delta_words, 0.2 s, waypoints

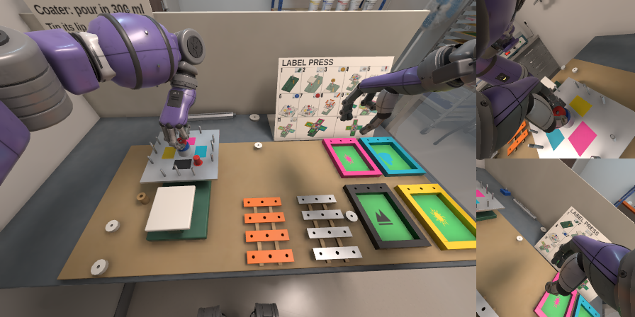R 285 236 316, 0 100 0, -30 0 96, 39, tips 15 20 124, 24 74 125, 6 73 125, -10 40 66. L -161 311 334, 0 100 0, 25 0 97, 19, tips 24 -31 124, 24 -67 126, 5 -63 125, -10 -42 57. Base. Head -3 50. Camera 464, 0 76 65, 100 0 0

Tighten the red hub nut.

R left 1t500500500i500499500m500500500r500500500 L left 1 up 1 away 1 tipaway 0 close 1t501501500i500499500m499499500r500500502 B500500500
